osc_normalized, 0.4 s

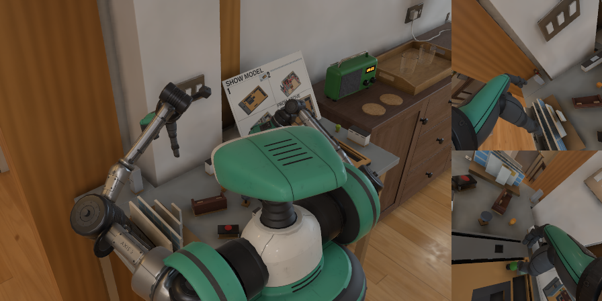R 521 -377 102, 10 1 -100, 54 84 6, 39, tips 15 20 125, 24 74 126, 6 73 126, -10 40 66, -21 39 59. L 519 -12 325, 0 0 -100, -100 0 0, 96, tips 15 12 123, 24 -105 124, 6 -106 125, -10 -40 66, -21 -39 60. Base. Camera -402 514 1070, 63 -51 -59, -64 -77 -1

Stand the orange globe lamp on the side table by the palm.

[0.092, 0.493, -0.113, -0.006, 0.093, -0.242, 0.18, 0.000, 0.000, 0.000, 0.000, 0.000, 0.000, 0.000, 0.000, 0.000, 0.000, 0.000, 0.000, 0.000, 0.000, 0.000, 0.000, 0.000, 0.000, 0.000, 0.000, 0.000, -1.00, 0.000, 0.000, 0.000, 0.000, 0.000, 0.000, 0.000, 0.000, 0.000, 0.000, 0.000, 0.000, 0.000, 0.000, 0.000, 0.000, 0.000, 0.000]
